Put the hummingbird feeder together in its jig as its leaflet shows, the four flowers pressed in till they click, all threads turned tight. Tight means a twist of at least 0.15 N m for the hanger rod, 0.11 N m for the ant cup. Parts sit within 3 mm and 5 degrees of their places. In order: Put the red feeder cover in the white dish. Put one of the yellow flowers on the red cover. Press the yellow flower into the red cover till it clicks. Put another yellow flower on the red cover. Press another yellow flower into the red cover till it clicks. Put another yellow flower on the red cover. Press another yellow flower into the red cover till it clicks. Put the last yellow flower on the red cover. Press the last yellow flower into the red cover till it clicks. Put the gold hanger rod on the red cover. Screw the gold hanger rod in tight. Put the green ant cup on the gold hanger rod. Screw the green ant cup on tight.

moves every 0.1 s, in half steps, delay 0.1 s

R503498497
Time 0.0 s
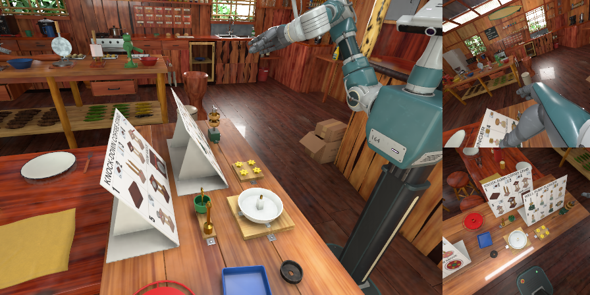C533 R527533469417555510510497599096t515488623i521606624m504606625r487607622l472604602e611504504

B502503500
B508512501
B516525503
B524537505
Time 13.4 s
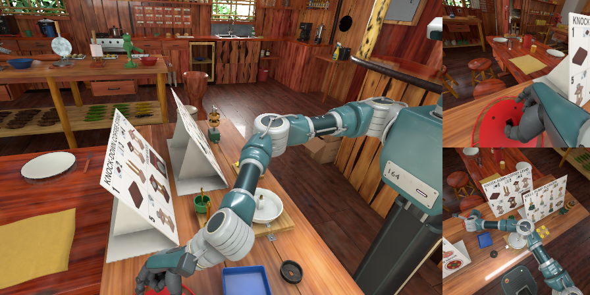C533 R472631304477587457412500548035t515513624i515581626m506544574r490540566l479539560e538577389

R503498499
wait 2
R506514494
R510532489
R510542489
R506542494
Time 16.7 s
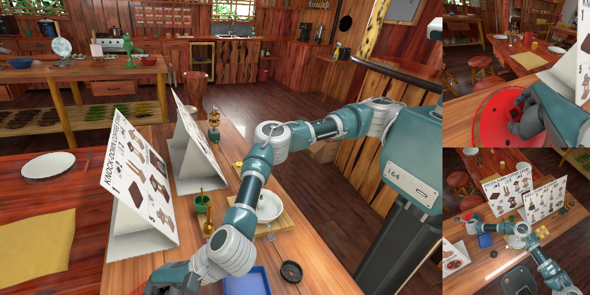C533 R473637302477587457412500548019t514522624i516568625m506544568r491540560l479540554e539579387

R516426527500494500500m500500497r499501498l500500498
R527422547500492500500
R538430563500488500500
R542440575500486500500m500501498r500501499l500501499
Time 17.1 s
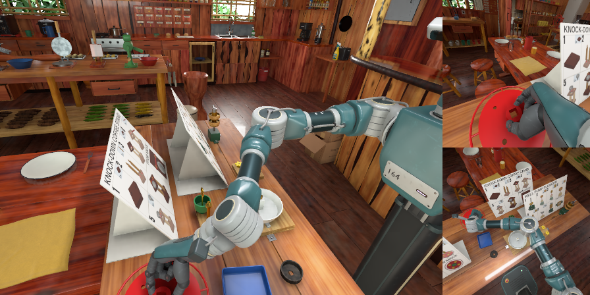C533 R477622309479587456410500544019t516522624i516568625m506544564r490541558l479540552e535571402

R544444578500484500500
R544444578500484500500
R544444576500484500500r500501499l500501499
R544446576501484498500
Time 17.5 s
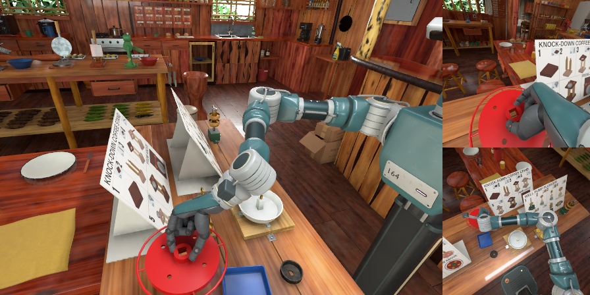C533 R486610327483587454406500534019t516522624i516568625m506545563r490542557l478541551e537564424

R544446576503484499500
R545446578502484501500
R547450581500484500500
R548460584500484500500
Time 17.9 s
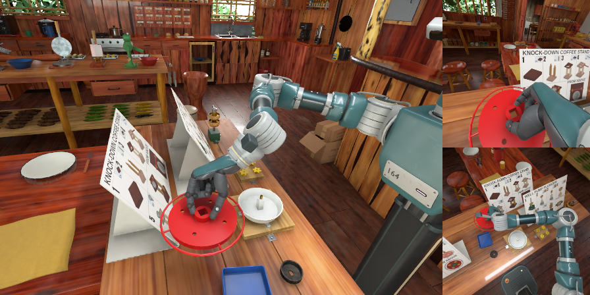C533 R496599343489587453403500523019t516522624i516568625m506545563r490542556l478542551e544560445

R549476586500484500500
R549488588501482498500
R551494589501482498500
R549498586500484500500
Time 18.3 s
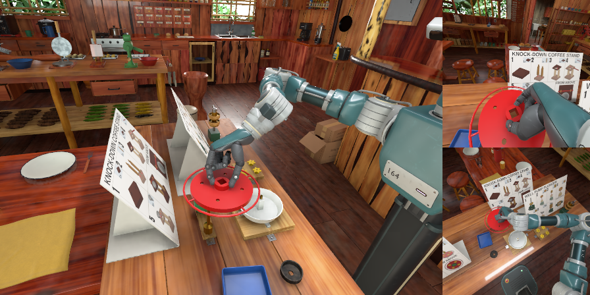C533 R505595360494587452401500513019t516522624i516568625m506545563r490542556l478542551e554561461

R545500578500484500500
R538500563502486501500
R528498547502490501500
R518498529
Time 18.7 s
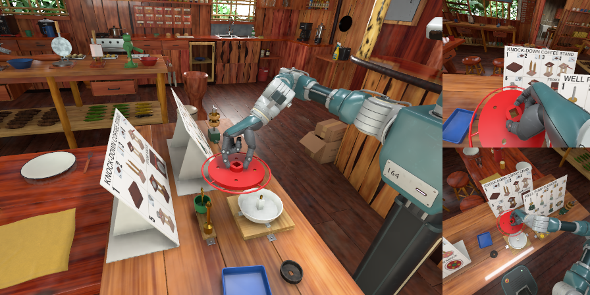C533 R515594377499587451400500501019t517522624i516568625m506545563r490542556l478542551e571564477

R509500511501498498500
hold
hold
hold
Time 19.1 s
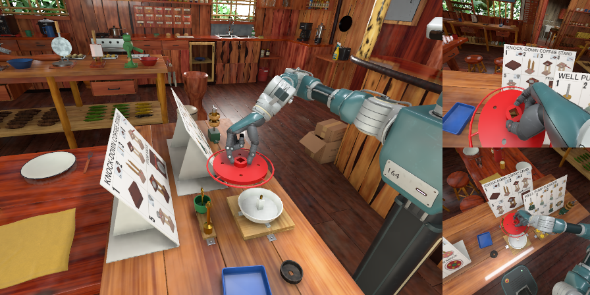C533 R517595381501587452400500499019t517522624i516568625m506545563r490542556l478542551e575565480

hold
B500500499
B498498491
B495496475
R504496501 B491493457
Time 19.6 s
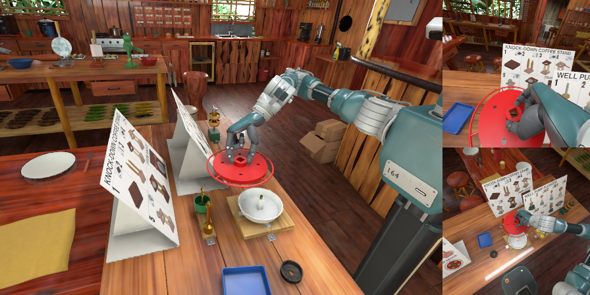C533 R517595383500588452400501501019t517522624i516568625m506545563r490542556l478542551e576565481

B489492443
B487490436
B487490434
B487491437
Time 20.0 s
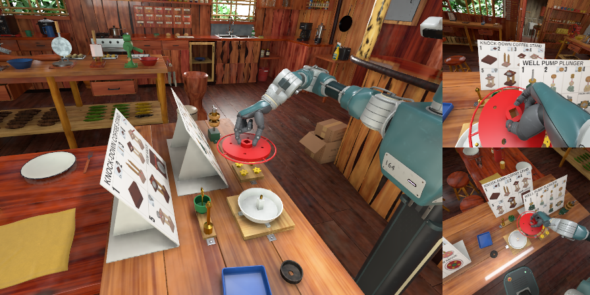C533 R526594415491587452402500520019t517522624i516568625m506545563r490542556l478542551e605565499

B489493446
B492494459
B496496476
Rt502535487r500501500
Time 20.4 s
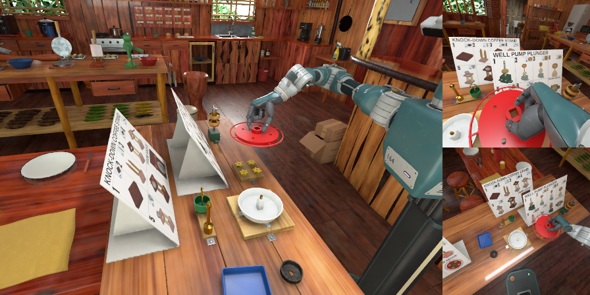C533 R535594433485587454405500532019t517522624i516568625m506545563r490542556l478542551e622565506

hold
hold
hold
hold
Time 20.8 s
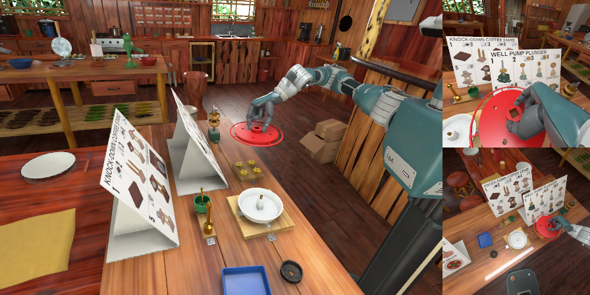C533 R535595433485588454405501533019t515522624i516568625m506545563r490543556l478542551e623565506

hold
hold
hold
R503504480500502500500
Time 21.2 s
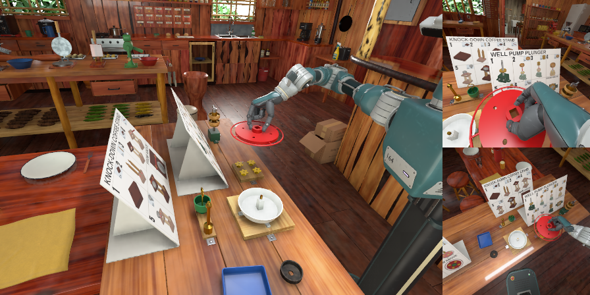C533 R535594433485587454405500533019t515522624i516568625m506545563r490543556l478542551e624565507

R505510460
R504518438500504500500
R504522425500506500500
R506528413500508500500
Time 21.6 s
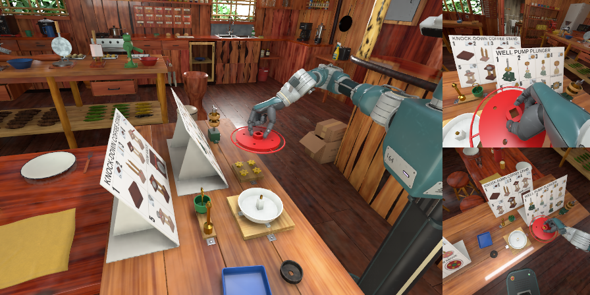C533 R536597424483587454406501535019t515522624i516568625m506545563r490543556l478542551e617565505

R506530405500508500500
R505530403500508500500e403498449
R506530401499508502500
R507528403499508502500
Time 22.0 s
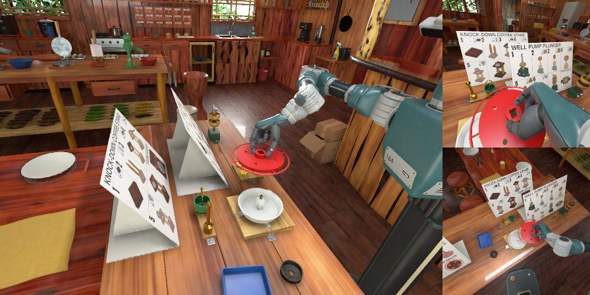C533 R536604404481587455409500540019t515522624i516568625m506545563r490543556l478542551e597565496

R508530408498508499500
R506534426
R504540444500504500500
R504546470
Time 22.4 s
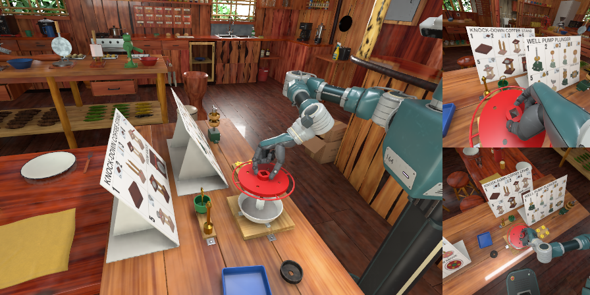C533 R537612386478587456411501545019t515522624i516568625m506545563r490543556l478542551e579568480

R504550489
R503544497t504535487
R503538499
R501534498
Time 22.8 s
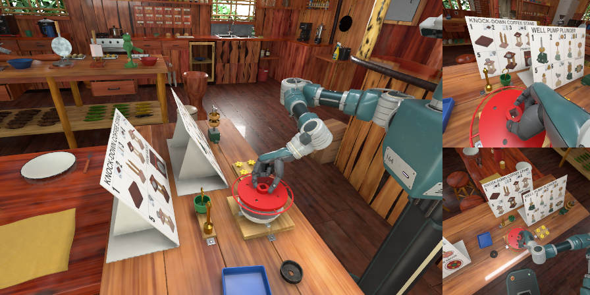C533 R537622384478587456411500545019t515522624i516568625m506545563r490543556l478542551e575574476

R501530498
R503518497
hold
hold
